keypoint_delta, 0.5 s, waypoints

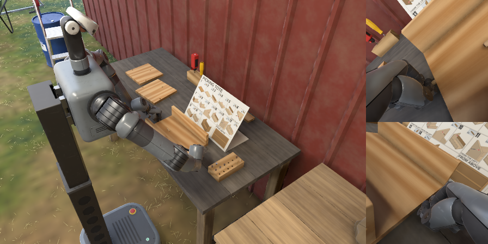R 53 1272 1153, -20 97 15, 52 -2 85, 0, tips 35 63 103, 25 45 64, 6 40 64, -13 37 60. L -195 1273 1481, -3 100 5, -77 2 -64, 0, tips 36 -63 103, 25 -45 63, 6 -40 65, -13 -37 59. Base. Camera 2048, -1 66 76, 100 1 0

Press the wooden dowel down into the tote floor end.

R497500505502501497502502497t503507496i500499500m500500500r500499500 L504500496498500502498500502t504495496i500501500m500500500r500500501 B500500500
